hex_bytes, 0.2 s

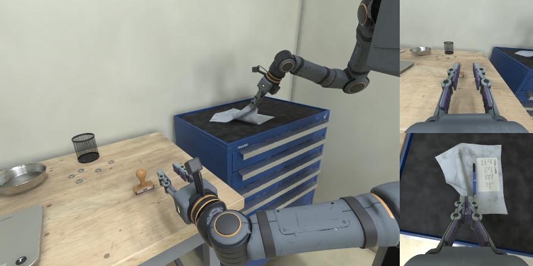R 233 264 951, -37 82 43, 75 0 66, 2. L -85 286 444, -54 0 84, 84 -9 53, 30. Camera 416, -2 38 92, 100 5 0

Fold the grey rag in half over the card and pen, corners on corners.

7D793D85864B828A8BF5A800801800800800800B73
